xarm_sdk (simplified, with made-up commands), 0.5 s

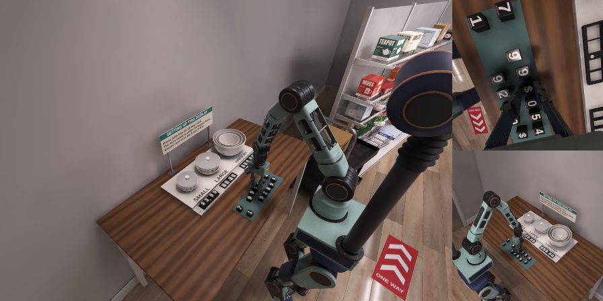R 394 -69 41, 0 0 -100, 100 1 0, 29. Base. Camera 50 694 944, 46 -63 -62, -81 -59 1
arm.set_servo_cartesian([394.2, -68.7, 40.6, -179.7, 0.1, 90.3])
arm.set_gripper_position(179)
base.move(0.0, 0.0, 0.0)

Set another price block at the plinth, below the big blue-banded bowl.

arm.set_servo_cartesian([453.7, -39.7, 82.6, -179.9, 0.1, 90.4])
arm.set_gripper_position(150)
